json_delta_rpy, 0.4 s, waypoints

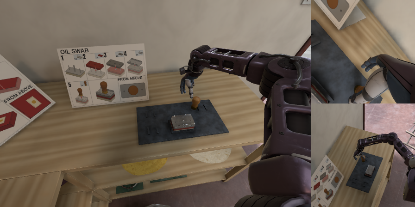R 547 -314 106, -42 0 -91, 91 0 -42, 69, tips 13 -1 105, 20 80 105, 5 80 105, -9 34 56, -18 33 50. Camera 128 -26 541, 66 -20 -72, -29 -96 0

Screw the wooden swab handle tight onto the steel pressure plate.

{"arm": {"position": {"x": -17.5, "y": -48.0, "z": -17.1}, "rotation": {"roll": -0.1, "pitch": 0.0, "yaw": 0.0}, "thumb": {"thumb_x": 0.1, "thumb_y": -0.8, "thumb_z": 0.0}, "index": {"index_x": -0.1, "index_y": 0.4, "index_z": -0.1}, "middle": {"middle_x": 0.0, "middle_y": 0.4, "middle_z": 0.0}, "ring": {"ring_x": 0.0, "ring_y": -0.1, "ring_z": 0.0}, "little": {"little_x": 0.2, "little_y": 0.0, "little_z": 0.0}}}
